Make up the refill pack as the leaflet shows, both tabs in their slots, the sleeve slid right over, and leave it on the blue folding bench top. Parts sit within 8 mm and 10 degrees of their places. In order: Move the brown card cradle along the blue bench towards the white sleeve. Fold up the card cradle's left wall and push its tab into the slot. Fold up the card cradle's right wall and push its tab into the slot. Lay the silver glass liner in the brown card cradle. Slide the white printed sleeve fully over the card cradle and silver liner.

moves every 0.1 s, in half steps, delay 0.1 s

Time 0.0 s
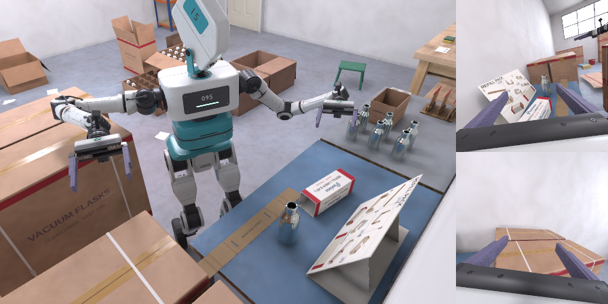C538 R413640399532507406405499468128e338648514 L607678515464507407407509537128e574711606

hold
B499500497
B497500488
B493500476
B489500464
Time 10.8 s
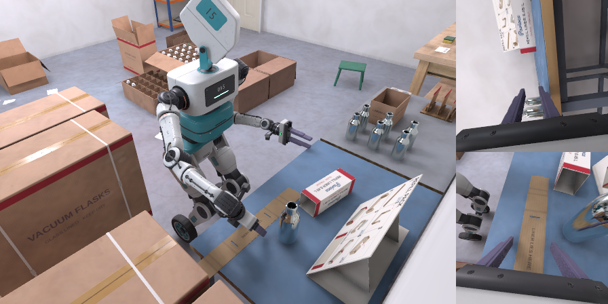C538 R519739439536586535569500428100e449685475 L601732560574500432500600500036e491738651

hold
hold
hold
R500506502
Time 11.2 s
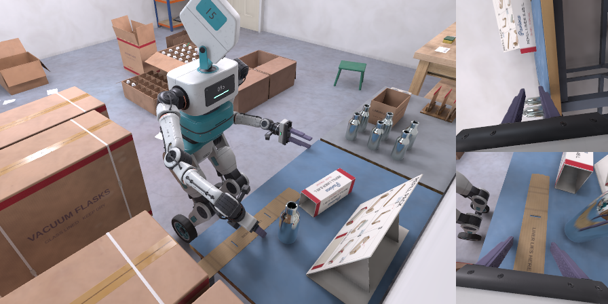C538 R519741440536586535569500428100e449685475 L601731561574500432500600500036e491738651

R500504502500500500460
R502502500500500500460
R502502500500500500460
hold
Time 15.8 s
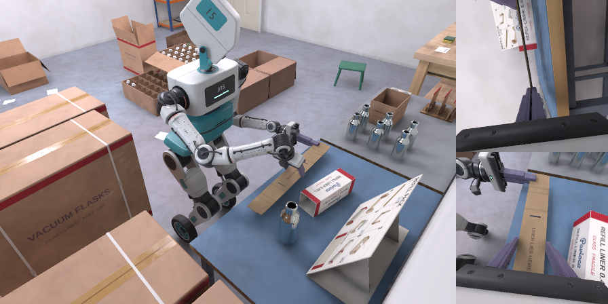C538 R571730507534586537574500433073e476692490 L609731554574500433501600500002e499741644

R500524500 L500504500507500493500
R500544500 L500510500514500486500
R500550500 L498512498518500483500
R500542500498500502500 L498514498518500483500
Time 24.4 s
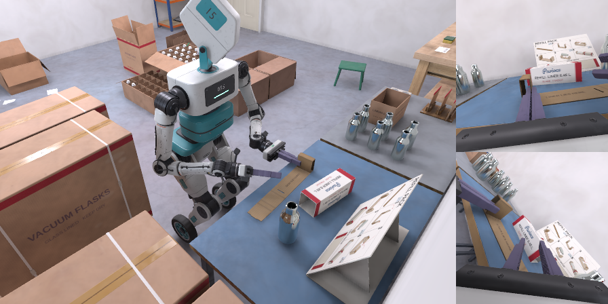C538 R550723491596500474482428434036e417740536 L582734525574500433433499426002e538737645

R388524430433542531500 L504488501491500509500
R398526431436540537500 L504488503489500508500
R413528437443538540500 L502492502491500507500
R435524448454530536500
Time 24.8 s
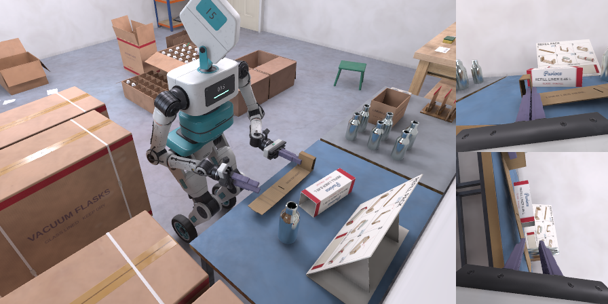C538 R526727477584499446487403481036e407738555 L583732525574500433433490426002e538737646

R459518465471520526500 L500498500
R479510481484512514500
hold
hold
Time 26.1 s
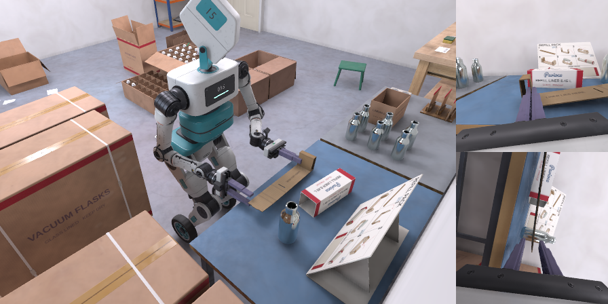C538 R519729465574500432508401508036e414739560 L583731525574500433433488427002e538737646

R518500483498500500464
R509500491
R504500497
hold
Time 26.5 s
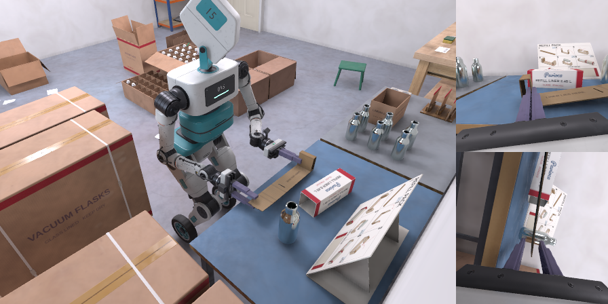C538 R524729460574500432508401510036e419741556 L583731525574500433433487427002e538737646

hold
hold
hold
hold
R500502500500500502500 L500500500502500500500
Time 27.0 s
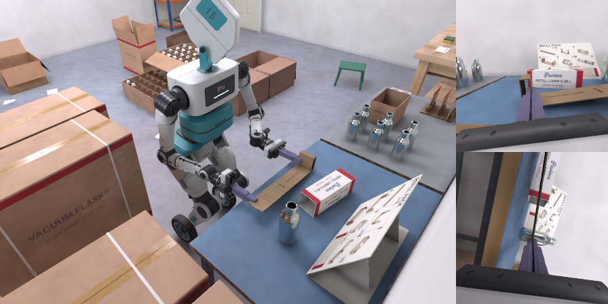C538 R524729461573500432508401510002e419741556 L583731525574500433433487427002e538737646

R500512500495498507500 L498506498507500495500
R500522502487498512500 L497512496511500490500
R500528502484498514500 L497514496513500488500
R503524504482498517500 L497512496511500489500
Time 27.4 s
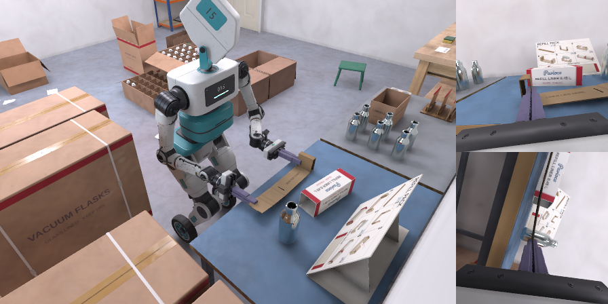C538 R524731461573500432513402514002e419741556 L582733525574500433433493426002e538737645

R505500505473498524500 L498508498
R507476509462498535500
R514458516450498549500e486500474 L500504500502500500500
R519452522439498558500e485500462
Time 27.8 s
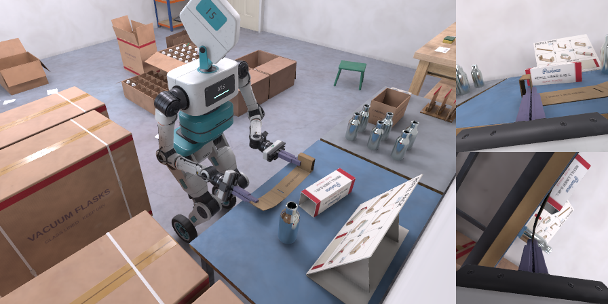C538 R525730462573500432535415539002e418741556 L582734525574499433433500426002e538737645

R524454527435498561500e486500455
R528458531433498561500e487500449
R531464534434498563500
R533472536434498563500
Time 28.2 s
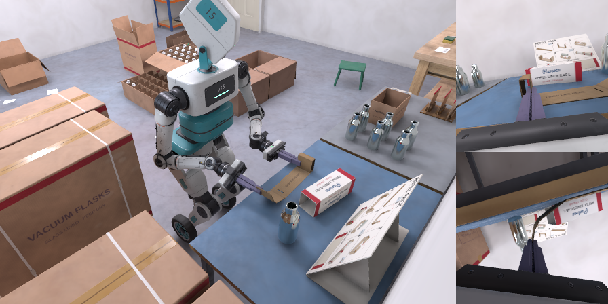C538 R530721467573500432562459567002e416741548 L582734525574500433433500426002e538737645

R535478536433498561500
R535484536435498561500
R535490538433498561500e514492438
R535498538433500561500e519490443
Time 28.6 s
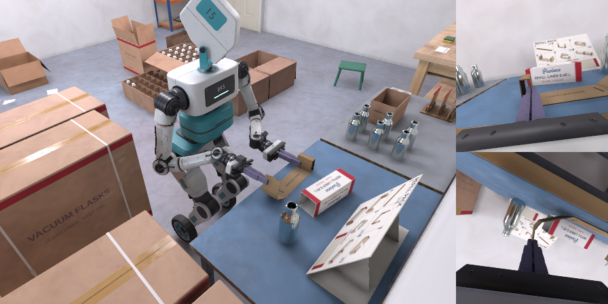C538 R538715476574500432563536569002e418740536 L582734525574499433433500426002e538737645

R533506536433498561500e522490451
R530510532433498561500e523492457
R530516530433498561500e525492460
R528520529433498561500e524490465
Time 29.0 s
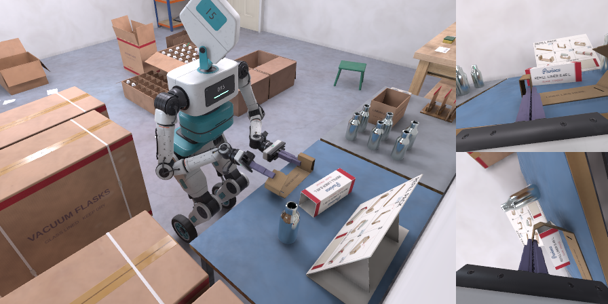C538 R545716484574500432533587536002e423738525 L582734525574499433433501426002e538737645

R523524525433498561500e522488469 L500504500500500502500
R521526521434498563500e520488469
R516528516434498563500e516488470
R512528515433498561500e514488472
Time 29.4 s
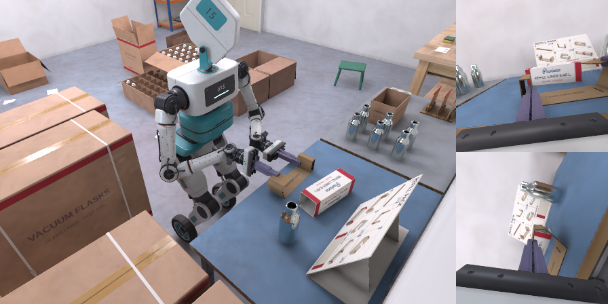C538 R549721489574500432493599492002e428736519 L582734525574499433433500426002e538737645

R510528511433498561500e512486472
R507528507433498561500e510486472
R502528502434498563500e508486471
R500526500435500561500e507486473
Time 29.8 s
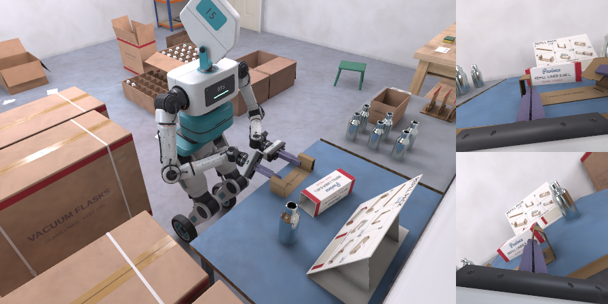C538 R551728491574499432448563442002e431734513 L582734525574499433433500426002e538737645

R500522498441500556500
R497516496450500547500
R497510496464500533500
R500506498479500521500
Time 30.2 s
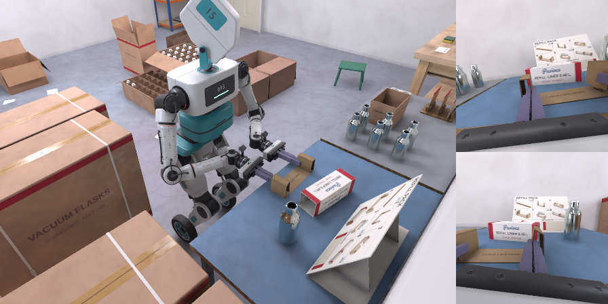C538 R551731491574500432433514427002e432731507 L582734525574499433433500426002e538737645

R500506500491500511500
R500510500
R500514500
R500514500
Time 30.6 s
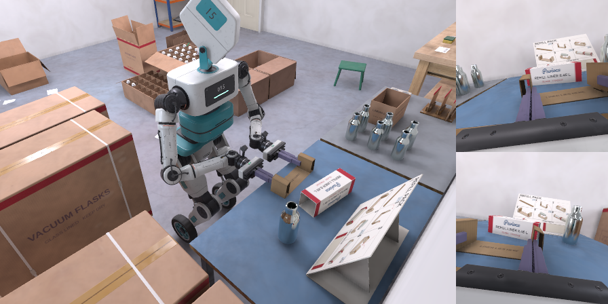C538 R551733491574500433433500426002e432730507 L582734525574499433433500426002e538737645

R500510500
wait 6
R498504498
R496504497
R495504495
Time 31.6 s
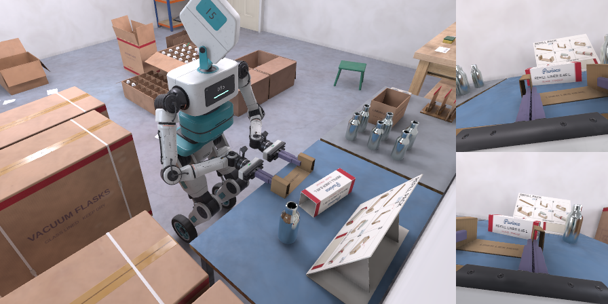C538 R551734491574500433433501426002e432730507 L582734525574499433433500426002e538737645

R495504495
R495504493
R495504495
R498504498500500502500
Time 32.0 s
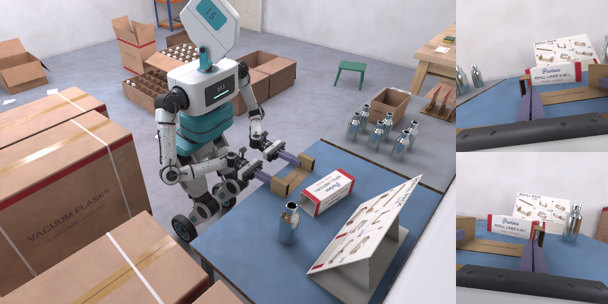C538 R550734490574500433433501426002e431730506 L582734525574499433433500426002e538737645

R502506502
R503506504
R504506503
hold
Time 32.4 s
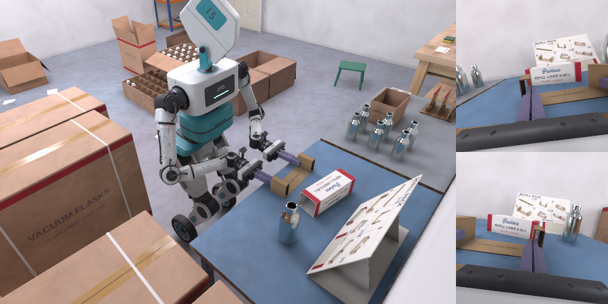C538 R550734490574500433433500426002e431730506 L582734525574499433433500426002e538737645

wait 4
R502506500502500500511 L500504500500500502511
hold
hold
hold
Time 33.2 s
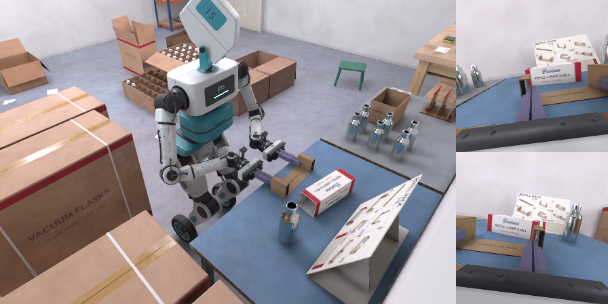C538 R550734490574499432432500426002e431730507 L582734525574499433433500426002e538737645

hold
L502500500
hold
hold
hold
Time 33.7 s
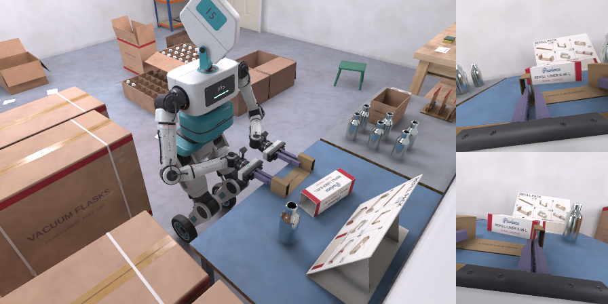C538 R550735490574500432432501426005e431730507 L582734525574500433433500426013e538737645

R500496502
R498496502 L494500503
R495498505 L489500510
R489498510 L474494520501504496500
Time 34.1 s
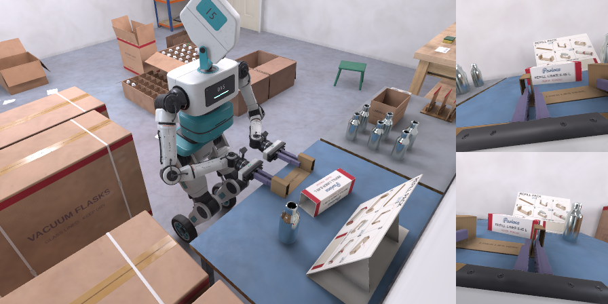C538 R550735490574500433433501426013e431730507 L582734525574500433433500426013e538737645

R484498516 L458484532501510490500
R478496519500500502500 L450466531502524482500
R474494520503502504500 L448444519504544471500
R470490514507506507500 L455434496508562467500e605420575
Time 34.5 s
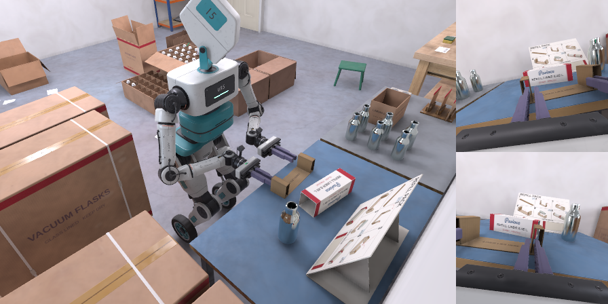C538 R548734493574500433433501426013e429731508 L575732530570497428428504430013e540735655

R462482505514512514500 L466432470512574470500
R457476496518516518500 L479444448517578476500
R456474486518516518500 L492464439522576483500
R454474476516516516500 L502484435527570488540
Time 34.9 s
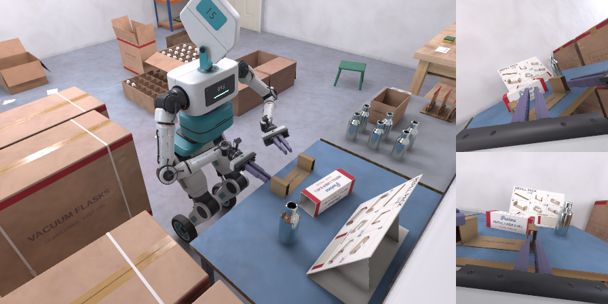C538 R539730495568514428427501432013e427732509 L565717525519493402406529479013e563716665

R457472467514516514500e515496490 L507498432529566490540
R461472461514518514540e522494487 L511504434533562490540
R464472456514520514540 L512510440541556489540
R466472454514518512540 L511510448547550486540
